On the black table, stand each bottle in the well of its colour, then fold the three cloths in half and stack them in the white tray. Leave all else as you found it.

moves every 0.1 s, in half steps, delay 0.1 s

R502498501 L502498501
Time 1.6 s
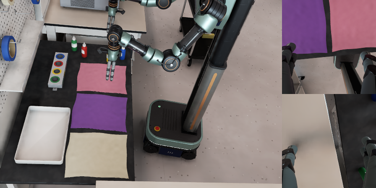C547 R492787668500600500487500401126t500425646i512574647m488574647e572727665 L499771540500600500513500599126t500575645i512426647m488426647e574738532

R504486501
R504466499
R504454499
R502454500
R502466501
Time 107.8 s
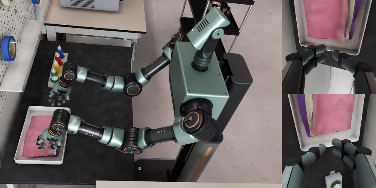C547 R434793491470595495405470496012t500485645i512514646m488514647e527760503 L436793425470595503595530503012t500515645i512486646m488486646e530760419

R535490508503502487500 L535490494497498486500
R515496505
L504498501500500498500
hold
R502498500
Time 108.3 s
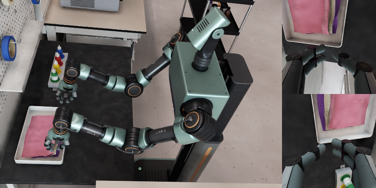C547 R442791493480598497402480497012t500485645i512514646m488514647e528761503 L444791423480598501598520504012t500515645i512486646m488486646e531761420

R512490499t500491500i500509501m500508500 L510490500t500509500i500492500m500491500
R527474500498500499500t500483500i500518501m500517500 L527474500t500517500i500483500m500482500
R535464502496500499500t500476500i500523500m500522500 L537464501502500500500t500524500i500477500m500477500
R538462503496500499500t500479500i500522500m500522500 L537462501t500521500i500478500m500478500
R529472501 L529472501
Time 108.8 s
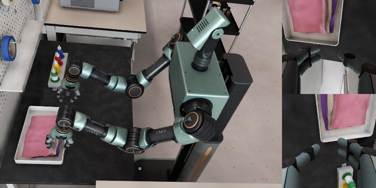C547 R446786493480598496402480497042t500469646i512529647m488529647e530762502 L448786423480598502598520504042t500531646i512471647m488471647e532762421

R515486501498500500500
hold
R500500500 Li500499500
hold
hold
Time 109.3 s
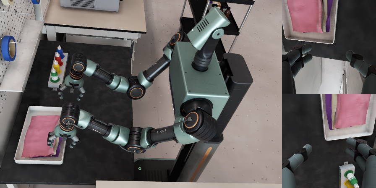C547 R449783494480598494402480497070t500456646i512543647m488543647e531763502 L451783423480598502598520504069t500544645i512457646m488457647e533763422

hold
hold
hold
hold
hold
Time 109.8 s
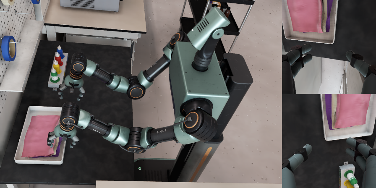C547 R449783494480598494402480497070t500456646i512543647m488543647e531763501 L451783423480598502598520504070t500544645i512457646m488457647e533763422

hold
hold
hold
hold
hold
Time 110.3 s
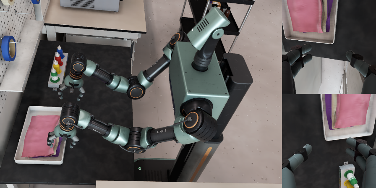C547 R449783494480598494402480497070t500456646i512543647m488543647e531763501 L451783423480598502598520504070t500544645i512457646m488457647e533763422

done
